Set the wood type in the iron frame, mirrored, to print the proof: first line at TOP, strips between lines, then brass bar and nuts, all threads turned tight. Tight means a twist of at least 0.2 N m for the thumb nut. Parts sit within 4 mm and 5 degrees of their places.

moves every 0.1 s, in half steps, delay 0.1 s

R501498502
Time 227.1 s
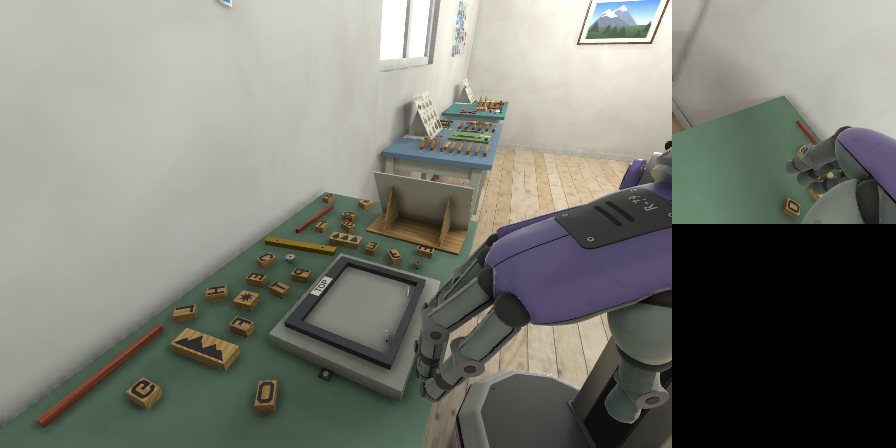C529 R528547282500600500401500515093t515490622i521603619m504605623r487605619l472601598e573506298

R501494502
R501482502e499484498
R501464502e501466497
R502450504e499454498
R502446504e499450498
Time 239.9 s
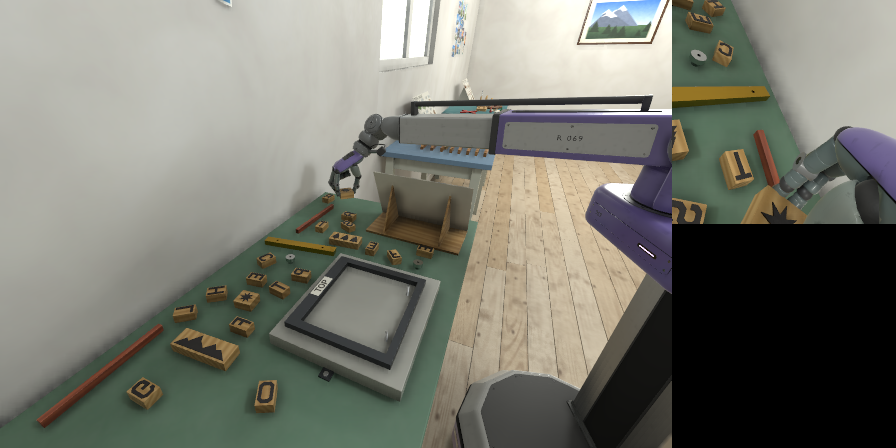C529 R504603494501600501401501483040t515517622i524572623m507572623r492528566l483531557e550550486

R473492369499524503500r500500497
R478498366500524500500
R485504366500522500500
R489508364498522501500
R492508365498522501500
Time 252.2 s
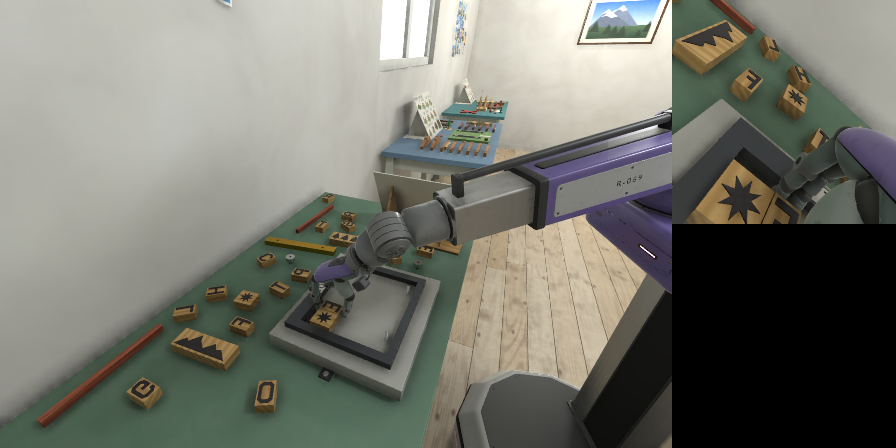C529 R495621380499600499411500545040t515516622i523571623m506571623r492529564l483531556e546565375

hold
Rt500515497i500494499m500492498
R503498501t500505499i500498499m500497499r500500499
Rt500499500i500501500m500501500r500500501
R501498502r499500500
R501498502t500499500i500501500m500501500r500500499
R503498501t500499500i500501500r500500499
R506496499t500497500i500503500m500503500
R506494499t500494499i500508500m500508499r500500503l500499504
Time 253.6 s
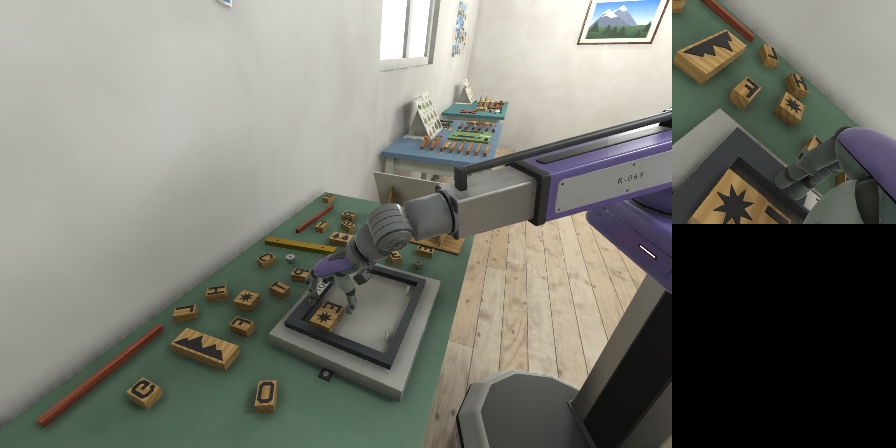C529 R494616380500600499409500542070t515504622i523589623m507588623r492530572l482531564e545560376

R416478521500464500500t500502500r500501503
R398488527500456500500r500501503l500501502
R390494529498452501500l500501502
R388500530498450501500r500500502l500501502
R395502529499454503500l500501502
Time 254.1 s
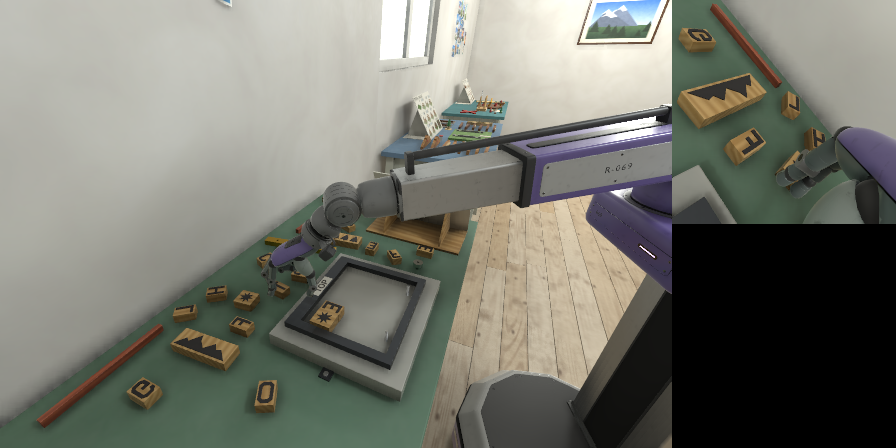C529 R471613385501600499400501509068t515506622i523589623m507589623r492531577l482531569e526558386

R412506523499462503500l500501502
R434510518499470503500
R457514513499480503500
R477516508500488500500
R491510505
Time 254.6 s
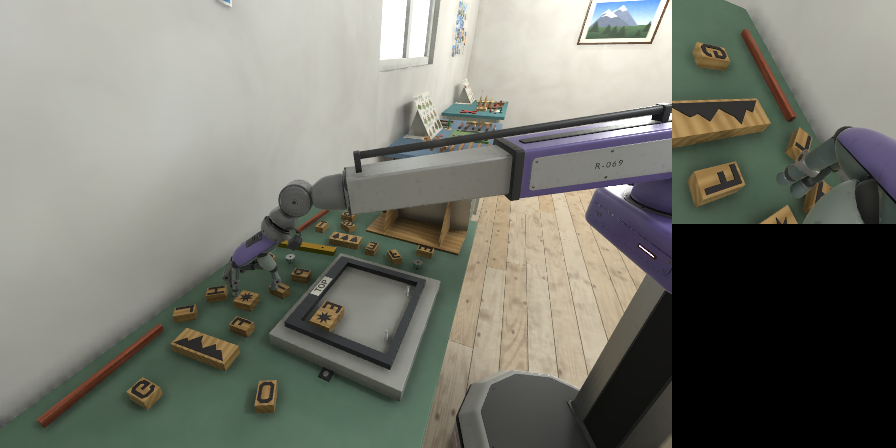C529 R452616390501600500402501480068t515506622i523589623m507589623r492531578l481532570e503562398

hold
R501498502499500503500
hold
hold
R503498501 B504499500
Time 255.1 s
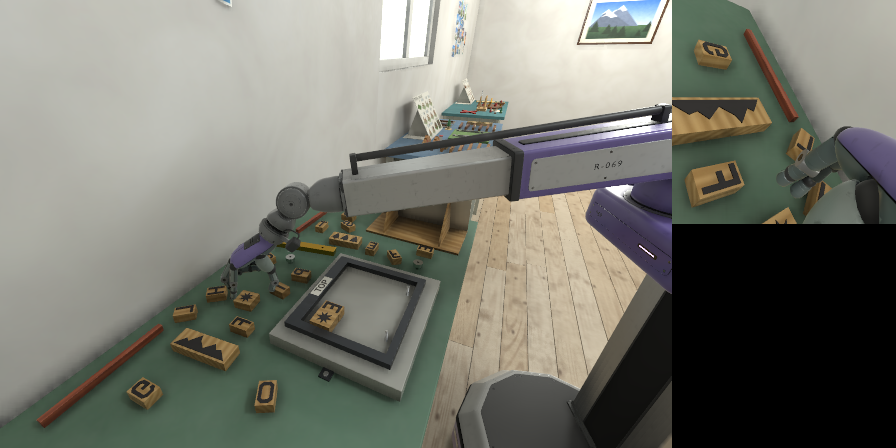C529 R451617390500600500402500480068t515506622i523589623m507589623r492531578l481532570e503563399

B514496500
B527491500
B538488499
B545486499
B546486500
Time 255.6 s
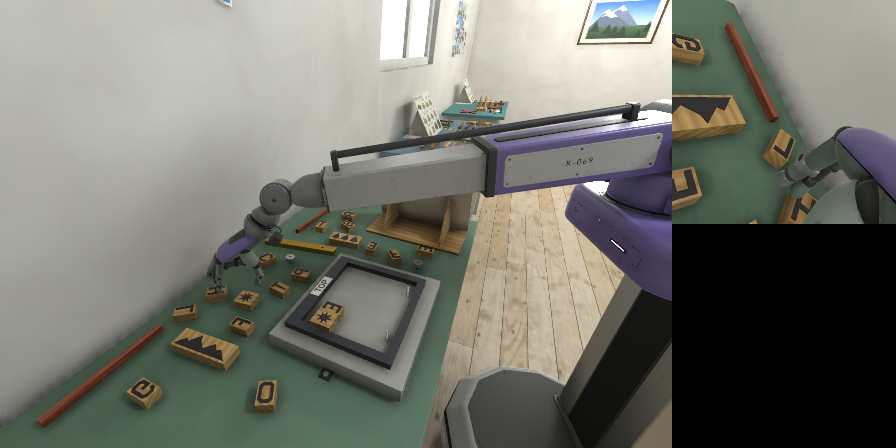C529 R437617398500600500402500480068t515506622i523589623m507589623r492531578l481532570e489563406

B541487500
B532490499
B519494500
hold
hold
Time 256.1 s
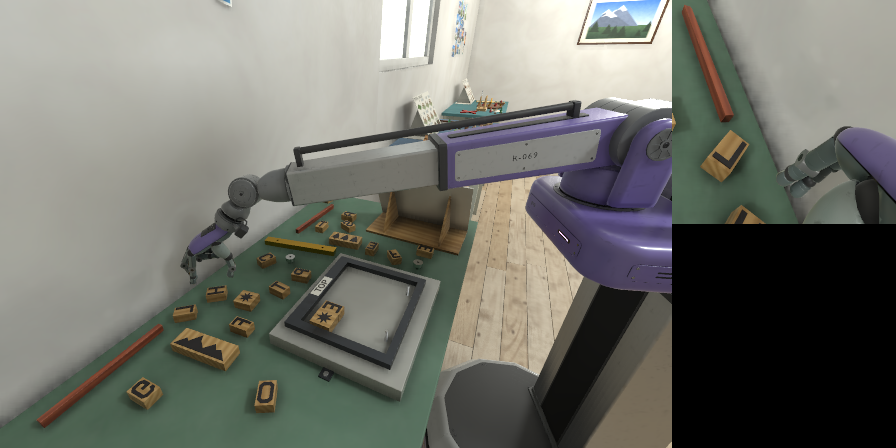C529 R424617404500600499402500480068t515506622i523589623m507589623r492531578l481532570e476562412

hold
hold
R498516501t500502500m500498500
R499532498t500505500i500497500m500495500
R500538496t500505500
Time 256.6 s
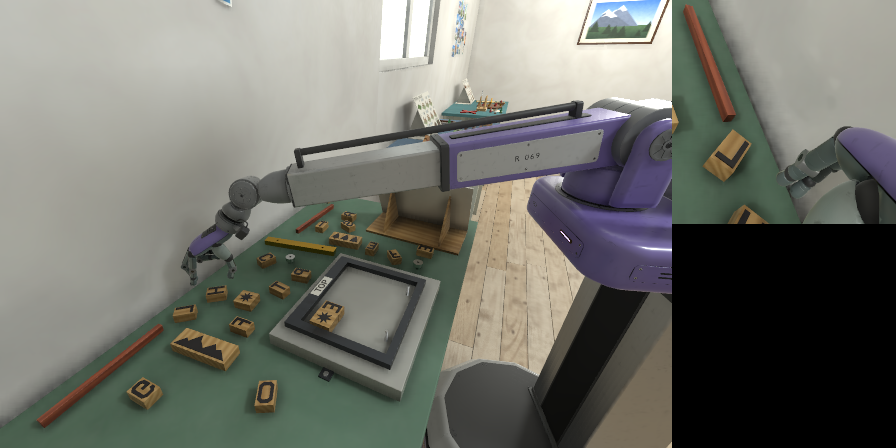C529 R424620403500600500402500480065t515507622i523588623m507587623r492531578l481532570e475566412

R498534497t500504500i500496500m500495500
R499530498i500495500m500495500
R503526501t500502500i500495500m500495500
R503518501t500502500i500495500m500495500
R503512501t500503500i500495500m500495500
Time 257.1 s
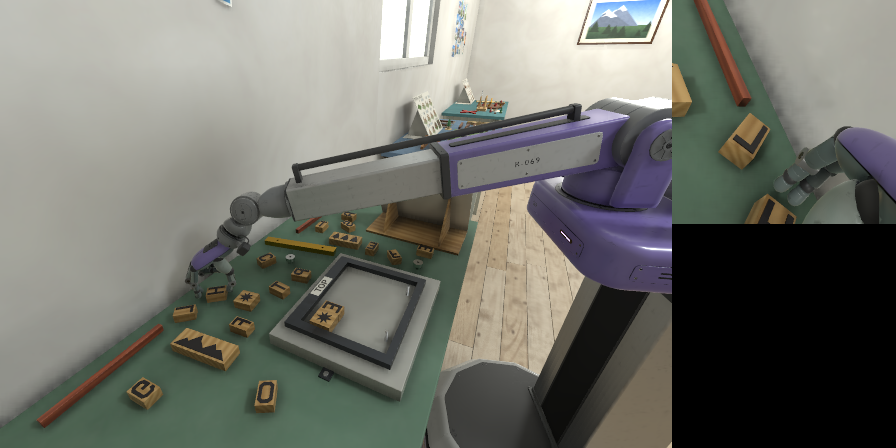C529 R424628403500600500402500480054t515512622i523582623m507580623r492531578l481532570e475572411

Rt500503500i500495500m500495500
R503502501t500504500i500495500m500495500
Rt500504500i500495500m500495500
Rt500504500i500495500m500495500
Rt500499500i500495500m500499500
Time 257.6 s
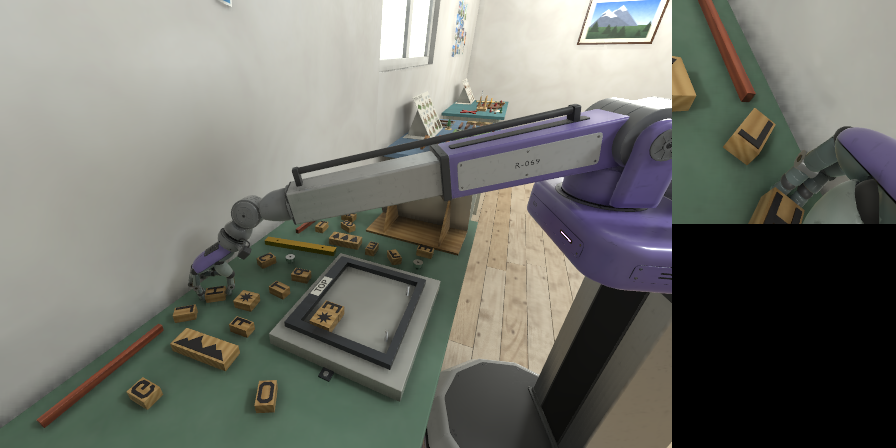C529 R424629403500600500402500480043t515516622i523574623m507573623r492531578l481532570e475574411

Ri500497500
R501498502t500508499m500496499r500500499l501500499
Rt501517497i500495499m499492498r500499496l501499496
Rt502522495i499492499m499490497l502499496
Rt501520496r500499496l502499496
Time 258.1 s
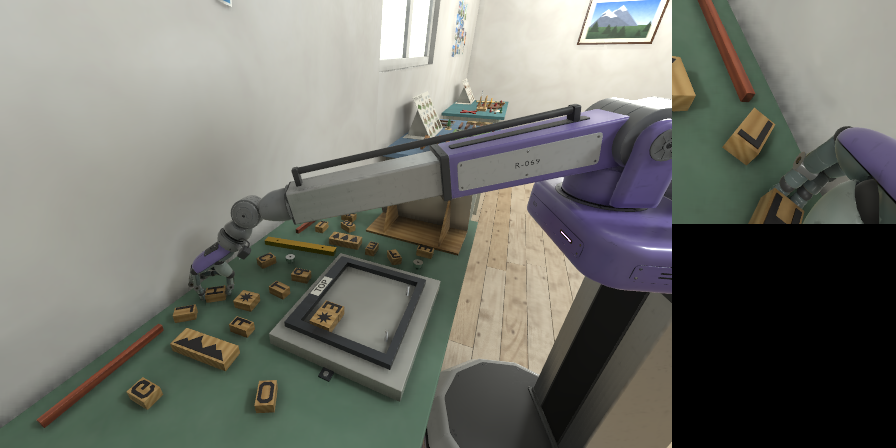C529 R423630403500600500402500480040t515517622i524572623m506572623r492531575l482531567e475574411

R502498503t501520495i499490498m500488496r500499496l502500496
Ri499489498r500499496l501500496
Rr500499496l501499496
Rr500499496l501499496
R503496501502500499500r500499496l501500496
R503488501r500499496
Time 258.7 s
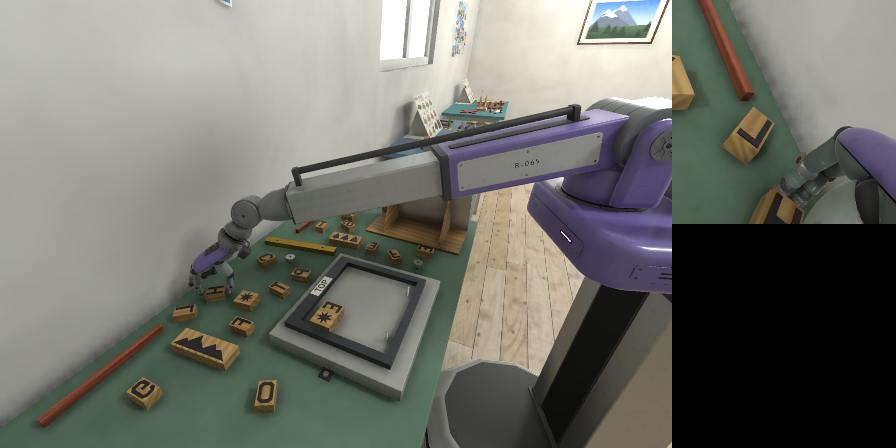C529 R423630403500600500402500480040t515517622i523572623m506572623r492529570l484530560e474574411

R503474501500500500500r500499496l500500498
R508456498500502500500
R518438495500506500500m499489497r500500497l500500499
R541428484500516500500
R574428468500528500500
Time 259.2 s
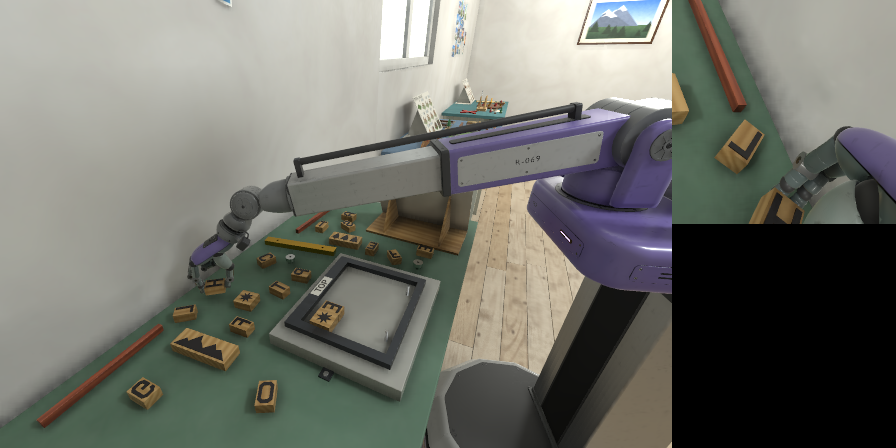C529 R425622403500600500402500482040t515517622i523572623m506572623r492528566l483530557e476567410

R600442458500538500500
R618464453500546500500m500489497r500501498
R623482450500548500500
R624490447500548500500
R613494453502544499500
